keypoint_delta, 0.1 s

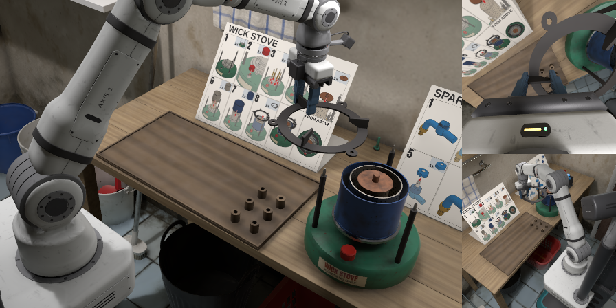R 192 631 1050, 0 100 2, 45 1 -89, 43. Base. Camera 884, 2 60 80, 100 -4 0

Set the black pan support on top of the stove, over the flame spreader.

R534488456504500488496499507 B500500500
